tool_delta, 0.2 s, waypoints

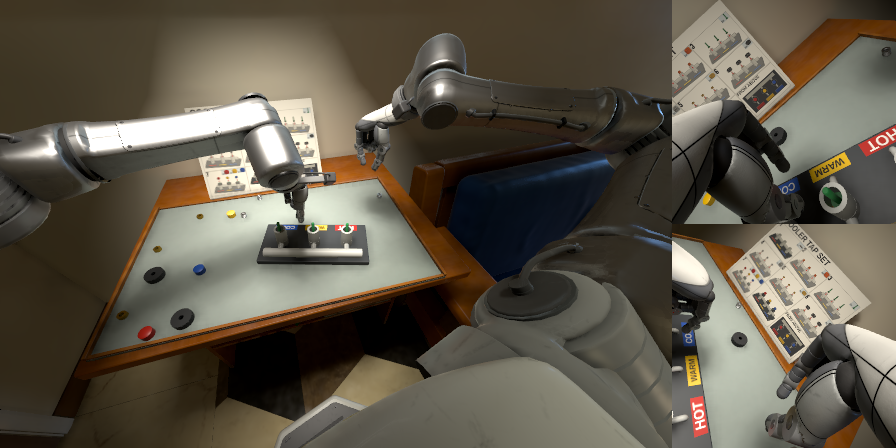R 82 284 508, 0 100 0, -70 0 72, 9, tips 16 33 134, 17 69 136, 7 47 80, -11 44 71. L -89 380 433, 0 100 0, 9 0 -100, 15, tips 15 -28 135, 16 -72 136, 7 -46 77, -11 -43 71. Base. Camera 508, 0 70 71, 100 0 0

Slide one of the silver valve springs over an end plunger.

R500501500500500499501t500500500i500501500m500500500r500500499 L415442510500500503501t500500500i500500500m500500503r500500500 B500499500
